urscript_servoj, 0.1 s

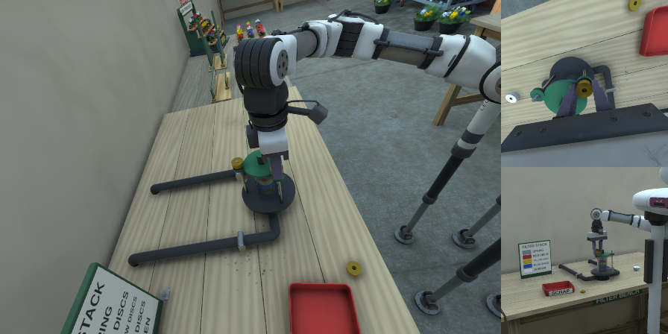R joints 26 101 -77 93 102 -102 -121, 729 191 182, 1 0 -100, -18 98 0, 28. Torso joints 567. Base. Camera 673 526 534, 23 -68 -70, -97 -14 -19
servoj([0.4560, 1.7641, -1.3485, 1.6215, 1.7734, -1.7793, -2.1133])
rq_move(190)
set_torso([0.567])
set_base([0.000, 0.000, 0.0000])

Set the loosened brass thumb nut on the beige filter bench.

servoj([0.4647, 1.7984, -1.3839, 1.6238, 1.8053, -1.7399, -2.3217])
rq_move(255)
set_torso([0.570])
set_base([0.000, 0.000, -0.0001])
